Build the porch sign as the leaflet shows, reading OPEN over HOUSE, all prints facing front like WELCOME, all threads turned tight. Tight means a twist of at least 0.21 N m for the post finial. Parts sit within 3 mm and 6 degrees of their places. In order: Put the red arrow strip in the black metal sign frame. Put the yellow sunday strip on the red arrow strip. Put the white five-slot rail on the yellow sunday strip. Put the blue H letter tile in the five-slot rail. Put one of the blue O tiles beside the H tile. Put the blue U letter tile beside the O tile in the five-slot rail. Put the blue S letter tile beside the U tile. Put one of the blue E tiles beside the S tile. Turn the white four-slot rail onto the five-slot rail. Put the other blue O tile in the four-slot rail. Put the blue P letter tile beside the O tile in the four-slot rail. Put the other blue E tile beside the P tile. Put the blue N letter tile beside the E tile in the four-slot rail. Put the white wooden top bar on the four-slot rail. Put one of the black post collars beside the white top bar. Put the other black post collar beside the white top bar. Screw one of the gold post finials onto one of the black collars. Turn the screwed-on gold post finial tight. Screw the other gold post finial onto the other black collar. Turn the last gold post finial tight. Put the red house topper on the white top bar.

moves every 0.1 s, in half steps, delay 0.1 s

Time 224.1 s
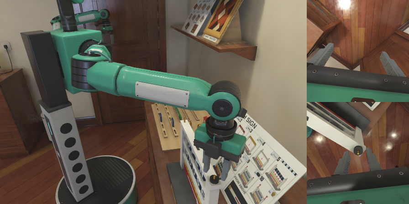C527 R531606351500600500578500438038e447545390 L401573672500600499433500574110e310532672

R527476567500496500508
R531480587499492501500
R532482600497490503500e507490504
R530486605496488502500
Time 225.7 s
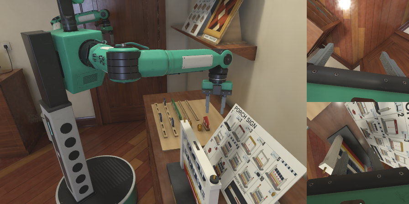C527 R553607434497599486597500475046e471542398 L401573672500600499433500574110e309533671

R525538598493480502500
R528542595493480502500
R532548591494482500500
R535556585496482499500
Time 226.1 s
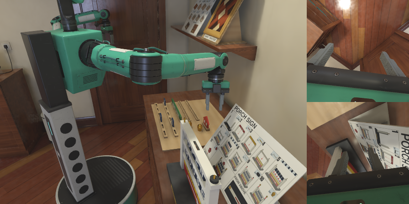C527 R559616454498598480599500489046e487548406 L401573672500600499433500574110e309533671

R539562578496482499500
R546568568494484500500
R552574558494486500500
R558580544496486499500
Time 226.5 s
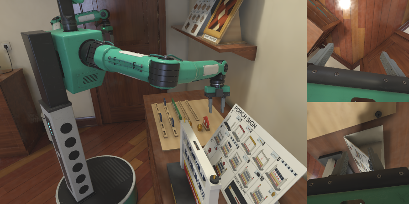C527 R569630470500597476600500501046e501557418 L401573672500600499433500574110e309533671

R562582528497486497500
R564584511497488497500
R564586497499492499500
R556584487499496499500
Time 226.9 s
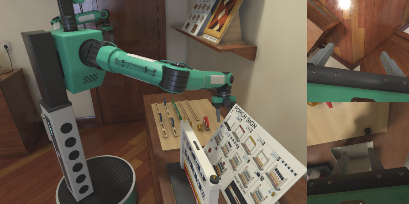C527 R582648476502597474599500510046e511567431 L401573672500600499433500574110e309533671

R545576482e522532546
R527558487
R511538491
R501520496
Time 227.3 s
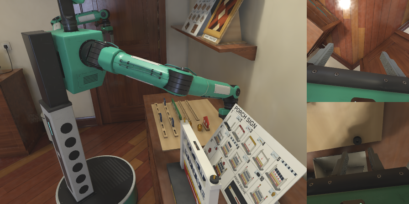C527 R591663473502596474599501511046e516575441 L401573672500600499433500574110e309533671

hold
hold
hold
hold
R497512500
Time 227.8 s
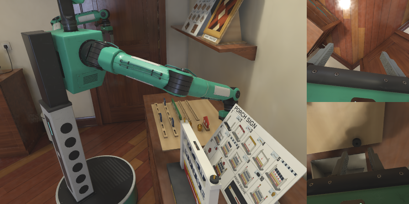C527 R591665473503596474599500511046e516576442 L401573672500600499433500574110e309533671

R496528499
R497536497
R500532497
R497524500
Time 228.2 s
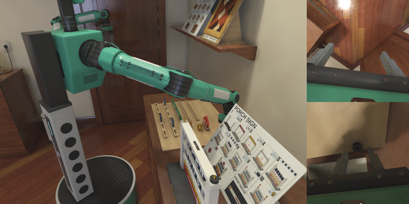C527 R591671473503596474599500511046e517578443 L401573672500600499433500574110e309533671

R497516500
R497506500
hold
R499498499
